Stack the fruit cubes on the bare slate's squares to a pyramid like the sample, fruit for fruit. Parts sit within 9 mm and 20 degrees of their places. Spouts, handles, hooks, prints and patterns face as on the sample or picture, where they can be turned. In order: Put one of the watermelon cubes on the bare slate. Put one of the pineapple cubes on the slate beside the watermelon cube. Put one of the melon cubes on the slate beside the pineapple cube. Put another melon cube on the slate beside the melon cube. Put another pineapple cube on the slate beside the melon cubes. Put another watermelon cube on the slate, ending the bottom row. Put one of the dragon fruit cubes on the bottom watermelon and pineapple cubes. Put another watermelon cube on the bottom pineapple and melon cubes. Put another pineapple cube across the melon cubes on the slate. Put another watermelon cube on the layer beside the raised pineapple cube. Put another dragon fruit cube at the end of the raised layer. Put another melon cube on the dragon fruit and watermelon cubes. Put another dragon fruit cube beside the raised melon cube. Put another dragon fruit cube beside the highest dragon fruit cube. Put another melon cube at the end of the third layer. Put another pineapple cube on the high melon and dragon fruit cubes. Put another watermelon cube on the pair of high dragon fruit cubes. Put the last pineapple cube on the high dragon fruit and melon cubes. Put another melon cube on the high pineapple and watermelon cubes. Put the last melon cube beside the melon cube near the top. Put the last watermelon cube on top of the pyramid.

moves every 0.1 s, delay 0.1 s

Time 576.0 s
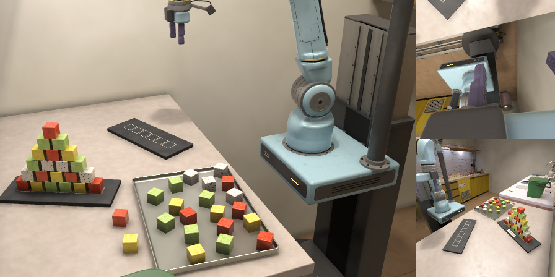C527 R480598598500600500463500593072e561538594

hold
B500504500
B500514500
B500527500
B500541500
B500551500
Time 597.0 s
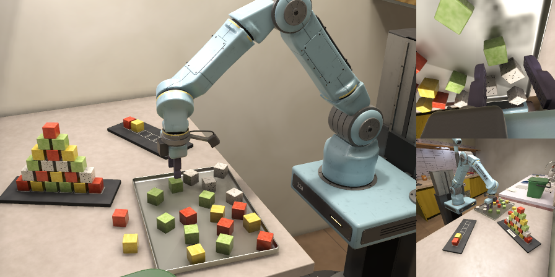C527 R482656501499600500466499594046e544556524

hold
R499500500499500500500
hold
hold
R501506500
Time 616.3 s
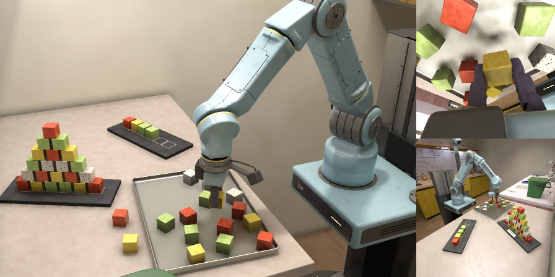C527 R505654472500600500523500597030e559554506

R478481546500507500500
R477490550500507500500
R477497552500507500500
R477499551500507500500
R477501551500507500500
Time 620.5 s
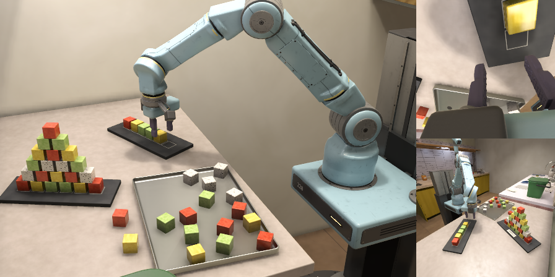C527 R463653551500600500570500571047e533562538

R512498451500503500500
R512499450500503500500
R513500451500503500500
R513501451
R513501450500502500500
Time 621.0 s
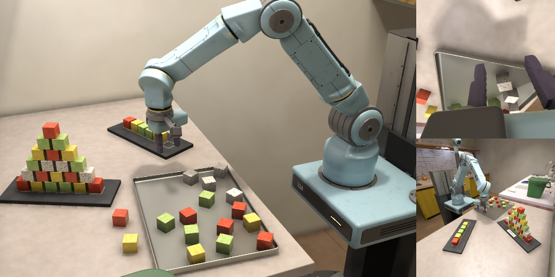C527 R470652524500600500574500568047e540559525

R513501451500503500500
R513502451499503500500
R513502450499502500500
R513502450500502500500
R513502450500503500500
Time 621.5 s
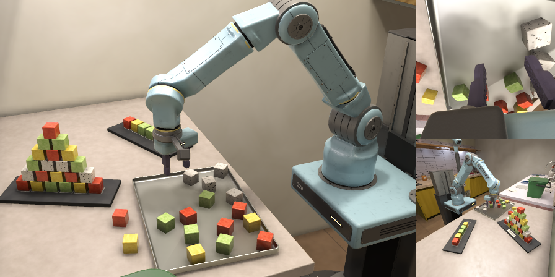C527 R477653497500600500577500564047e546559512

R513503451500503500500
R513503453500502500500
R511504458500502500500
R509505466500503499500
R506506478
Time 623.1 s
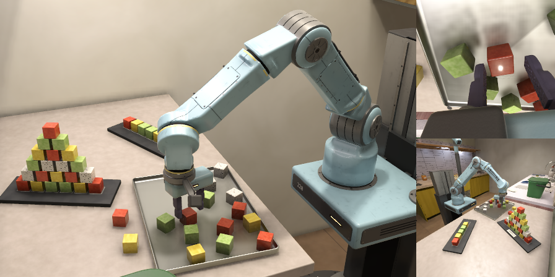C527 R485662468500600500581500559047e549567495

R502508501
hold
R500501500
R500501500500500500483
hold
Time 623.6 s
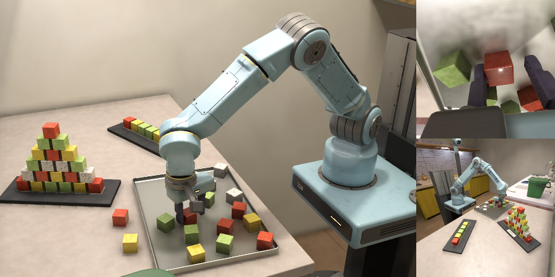C527 R486665468500600500581500559047e549568494

hold
hold
hold
hold
R500495500
R500489502
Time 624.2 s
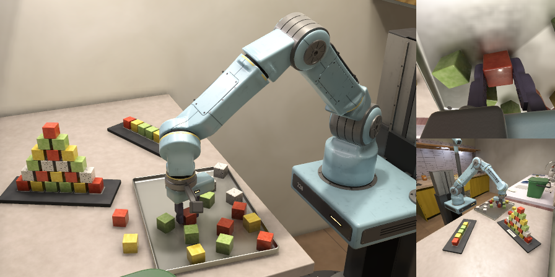C527 R486665468500600500581500559030e548568494

R498481509
R496477519500499500500
R493480534500498500500
R491486546500497500500
R490492551500497500500
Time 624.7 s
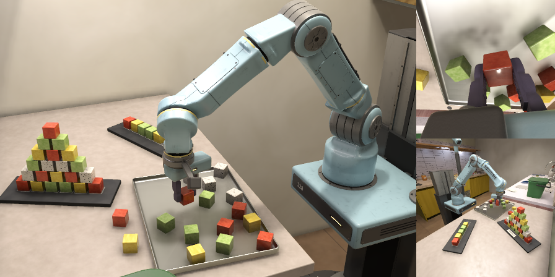C527 R484656479500600500580500560030e550562500

R490495551500497500500
R490496552500497500500
R490497552500497500500
R490498552501497500500
R490498552501497500500
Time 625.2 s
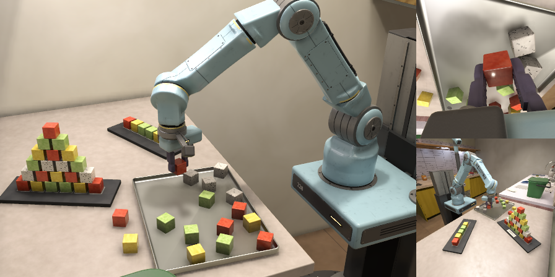C527 R478653507500600500576500565030e547557515

R490499552500497500500
R490499552500497500500
R489499551
R489500551500498500500
R490500552500497500500
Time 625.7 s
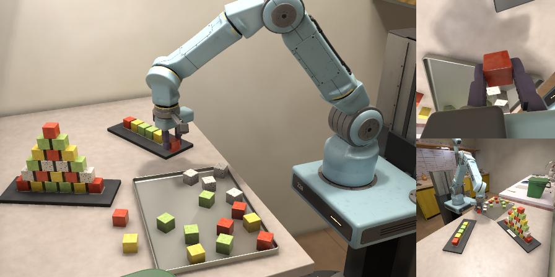C527 R473653535500600500573500569030e542557528

R490501552501497500500
R491502545501497500500
R493503536500497500500
R496504523500498500500
R498506512500498500500
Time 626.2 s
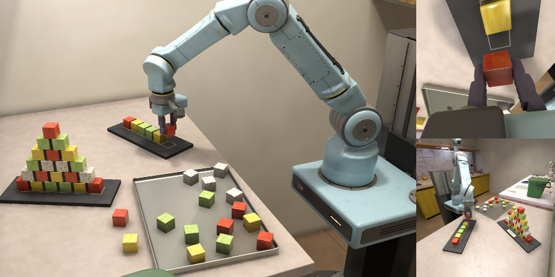C527 R468654559500600500569500573030e536559540

R499504504
hold
hold
hold
R500501500
R500507500
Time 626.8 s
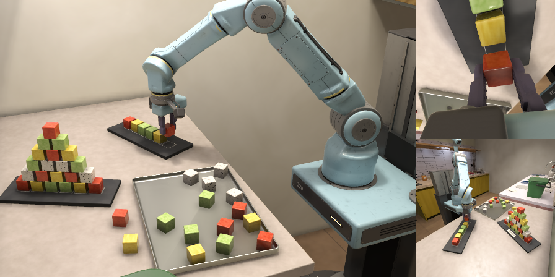C527 R468655561500600500567500574030e535560542

R499513500
R499516500
R500517500
R501513500
R500508500500500500516
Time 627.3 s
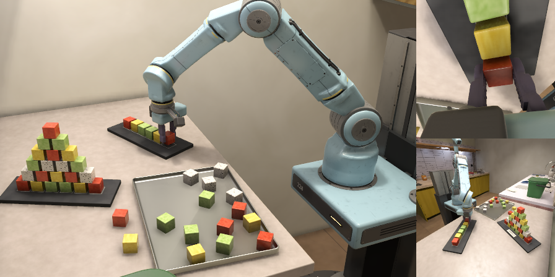C527 R468662561500600500568500574030e532563542

R500503500
hold
hold
hold
hold
R500496500
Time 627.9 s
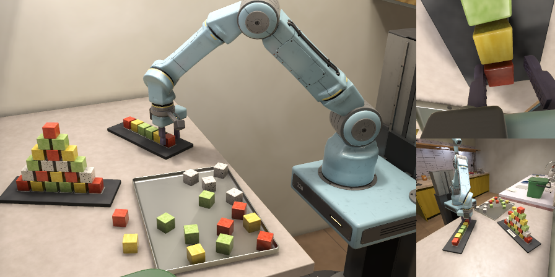C527 R468664561500600500567500574046e531564542

R499490498
R499481493
R500476485
R506478472
R512485461
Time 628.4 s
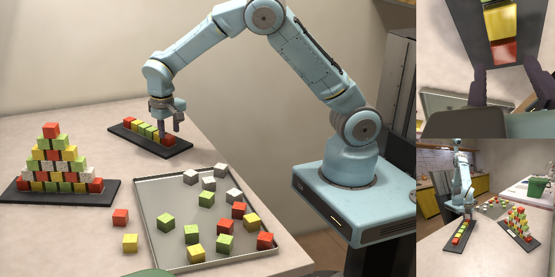C527 R468655556500600500568500574046e534561540

R516493455
R517498454
R518501454
R519501454
R518503455
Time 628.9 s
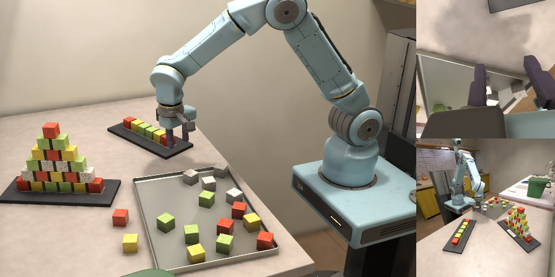C527 R477652532500600500567500574046e544555529

R517504456500499500500e513498477
R515505461
R513506468
R508507481
R504507490
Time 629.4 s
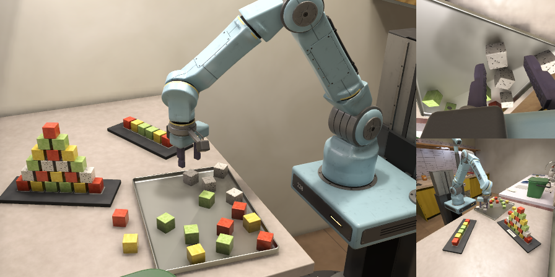C527 R485655511500600500567500574046e550554519

R501505496
hold
R500500501
hold
R500501500
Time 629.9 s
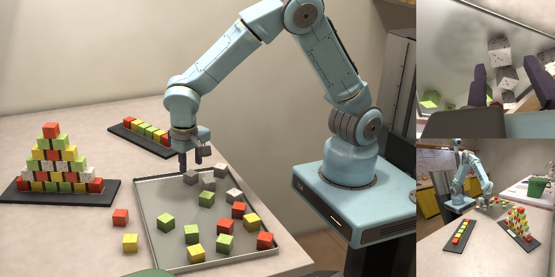C527 R486657510500600500567500574046e550555517

R500506500
R501511501
R501514502
R502514502
R502511501
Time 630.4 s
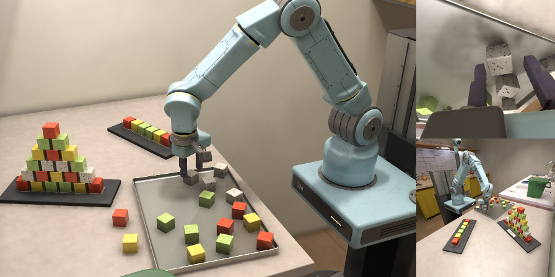C527 R486661511500600500567500574046e548556517

R501507501
R501503501
hold
hold
R500500500500501500483
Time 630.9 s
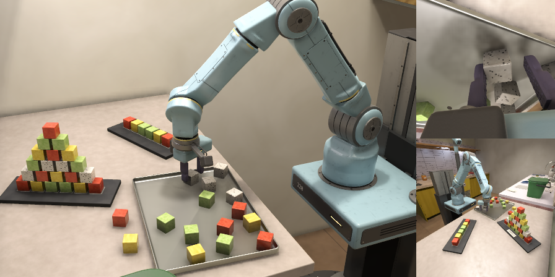C527 R487664511500600500567500574046e546557517

hold
R500500500500500500500
hold
hold
hold
R500495500
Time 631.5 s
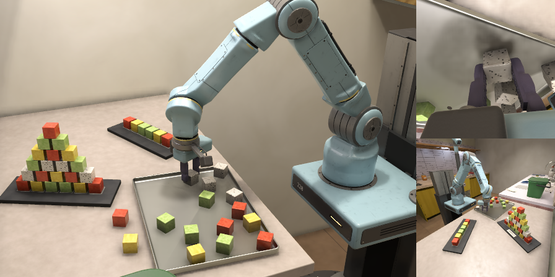C527 R487664511500600500567500574030e546557516

R499489501
R496481507
R491477516
R483479528
R476483537
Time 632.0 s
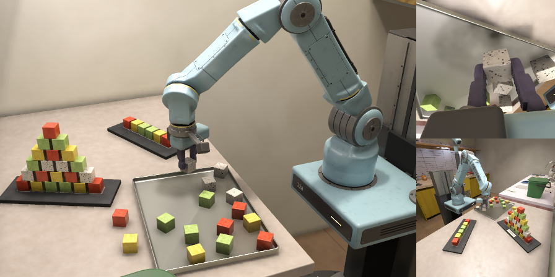C527 R484656516500600500567500574030e549555519

R473487543
R473490544
R473492543
R472493544
R472494544
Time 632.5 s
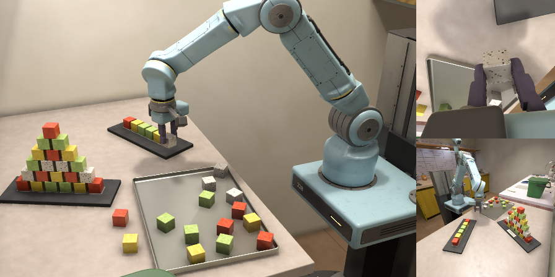C527 R469649539500600500567500574030e541557530

R472495544
R472495544
R472495545
R473495544
R472496544
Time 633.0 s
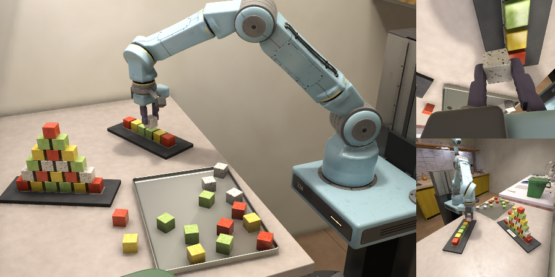C527 R454647563500600500567500574030e529566542

R473496543
R473497542
R476498538
R480501531
R487503520
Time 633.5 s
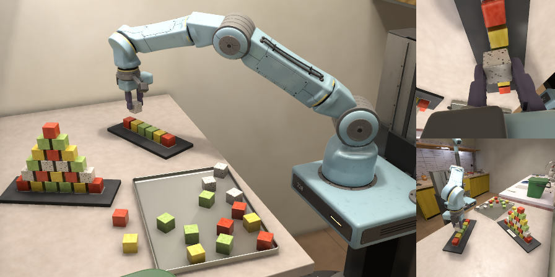C527 R440645585500600500567500574030e517581557

R493505511
hold
hold
hold
hold
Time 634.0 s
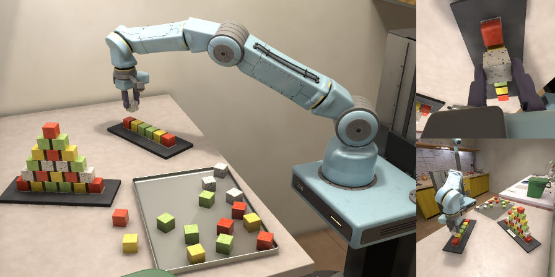C527 R438646589500600500567500574030e514587561

R500507500
R500513499
R500517499
R500516500
R500512500
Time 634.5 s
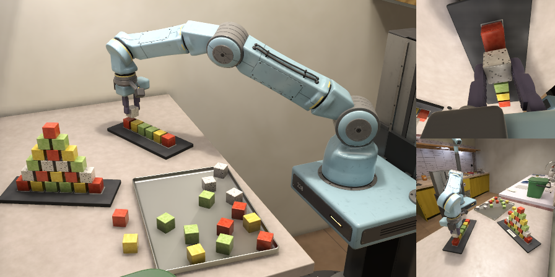C527 R438652589500600500567500574030e514588561

R500507500500500500517
R500503500
hold
hold
hold
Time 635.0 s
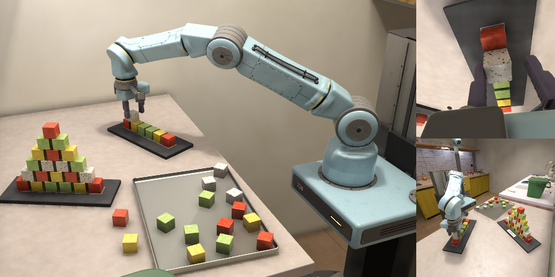C527 R438655589500600500567500574047e513589561

hold
R500495499
R499489496
R498482488500498500500
R499480477500496500500
R501484462500494500500
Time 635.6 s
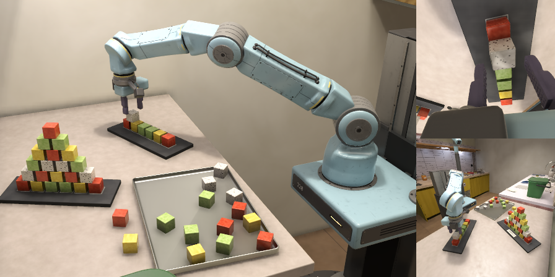C527 R437649586500600500566500575047e514588560

R504490450500493500500
R505497445501493500500
R506500446500492500500
R506502445500492500500
R506503445500492500500
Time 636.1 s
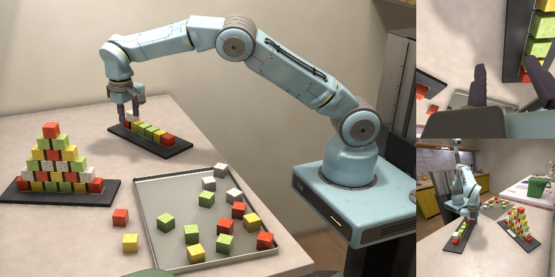C527 R439646559500600500555500583047e518579546

R506504445500492500500
R506505446500493500500
R506505445500493500500
R506505444500492499500
R506505445500492500500
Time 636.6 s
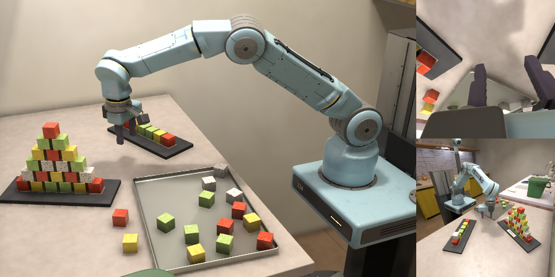C527 R443648528500600500543500590047e522576531

R506506446500492500500
R507506446500492500500
R506507445500492500500
R507506445499492500500
R506507446499492500500
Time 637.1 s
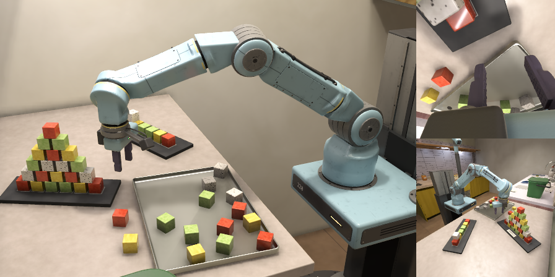C527 R446652498500600501528500596047e523579517

R506507446500493500500
R507508446500493500500
R506508453500492500500
R504507462500492500500
R503508475500493500500
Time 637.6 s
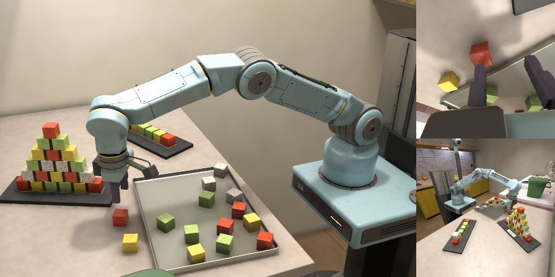C527 R449655471500600500514500599047e524588503

R502507487500495500500
R500504496
R500502499
hold
hold
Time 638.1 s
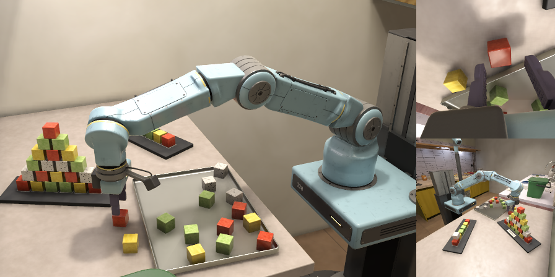C527 R450658466500600501508499600047e523592500

R499505500
R499510500500501500500
R500513501
R500513502
R500509503
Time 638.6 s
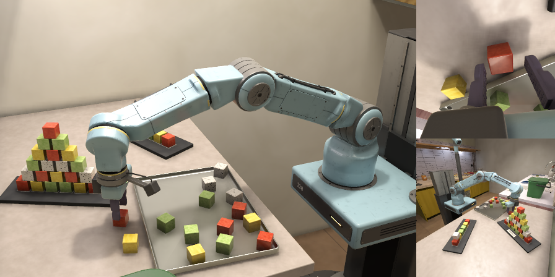C527 R450662466500600500509500600047e523593499

R500506502
hold
R500501500
hold
R500500501500501500483
hold
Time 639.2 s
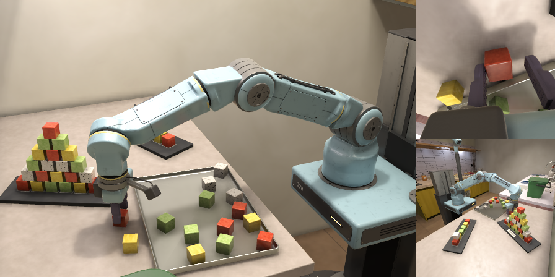C527 R450664467500600500509500600047e522594500

hold
hold
hold
hold
R500495500
R500489501
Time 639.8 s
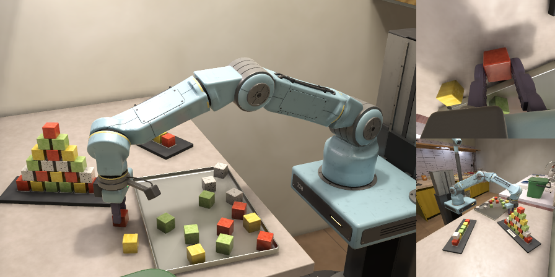C527 R450664467500600500510500599030e522594500

R500481509500502500500
R499478520500504500500
R498479534500506500500
R498484545500507500500
R497488551500507500500
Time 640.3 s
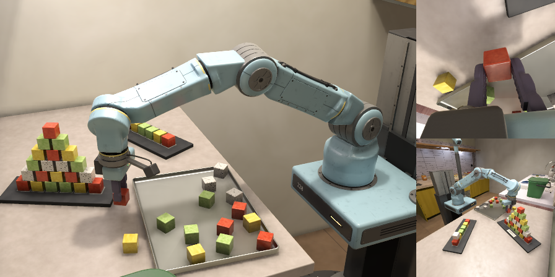C527 R449654478500600500517500599030e524586504

R497490552500507500500
R498492552500508500500
R498493552500508500500
R497493552500508500500
R497494552500507500500
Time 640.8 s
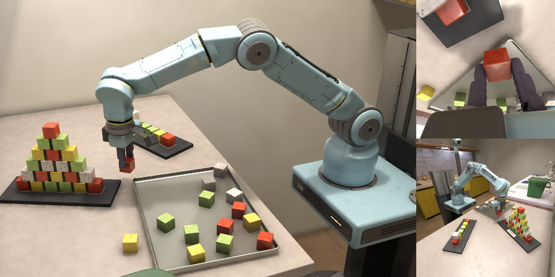C527 R448650506500600500531500595030e526576518

R498494552500507500500
R498495552500508500500
R497496552500508499500
R497495553500507500500
R497495551500507500500
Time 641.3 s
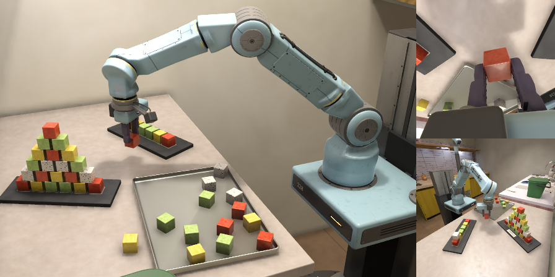C527 R447647535500600500544500590030e525572531

R498495551500507500500
R497497552500508500500
R497497553500508500500
R498497552501508500500
R498497551501507500500
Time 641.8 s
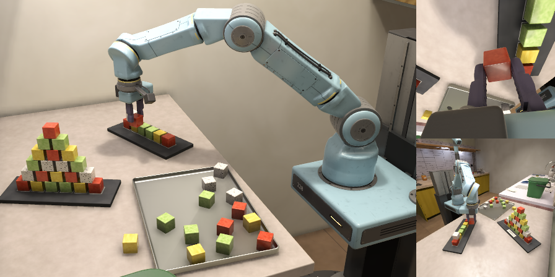C527 R445645563500600500556500583030e523572545

R498499544500507500500
R498501536500507500500
R499502523500506500500
R499504513500505500500
R499504505500503500500
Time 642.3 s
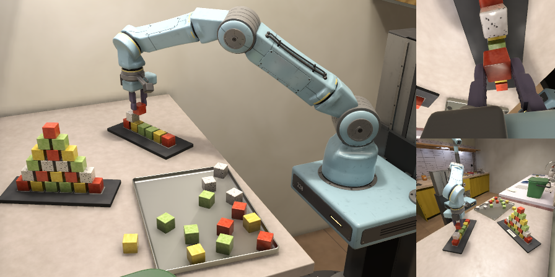C527 R445645582500600500566500575030e520576555

hold
hold
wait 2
R500506500
R500513500
R500517500
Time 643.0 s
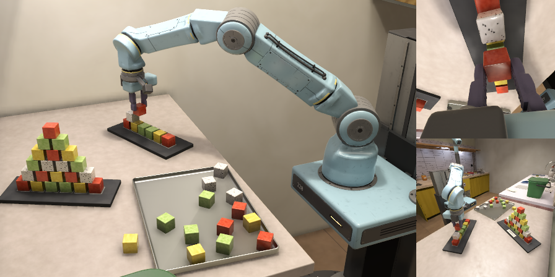C527 R444646583500600500567500574030e520577556

R500516500
R500512500
R500508501500500500516
hold
hold
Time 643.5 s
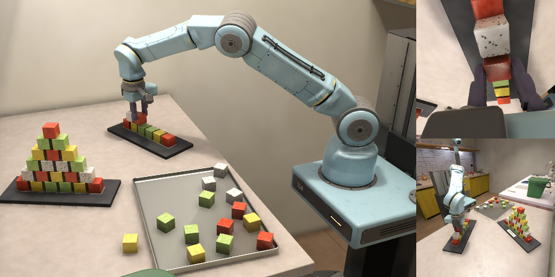C527 R444654583500600500567500574031e518579556

hold
hold
hold
R500495498
R500490496
R505486487500501500500
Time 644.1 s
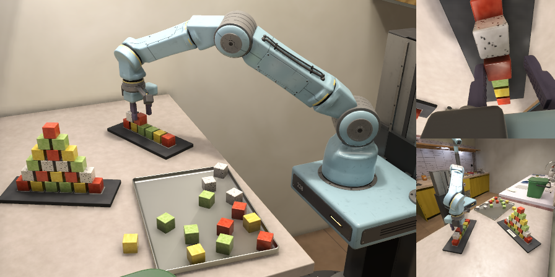C527 R444653583500600500567500574046e518579556

R511486477500502500500
R519489466500503500500
R525495459500504500500
R528498455500504500500
R529499455500504500500
